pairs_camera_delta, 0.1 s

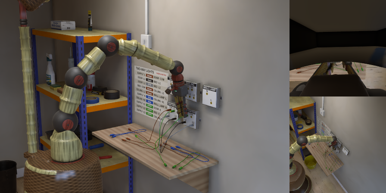R 221 99 2227, 17 92 34, 59 18 -79, 21. Base. Camera 854, 0 -97 -24

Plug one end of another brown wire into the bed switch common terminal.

position x=-25 y=-15 z=-21 rotation rx=-0.5 ry=-5.0 rz=-0.6 | base forward=+0 left=+0 turn_left=+0.0
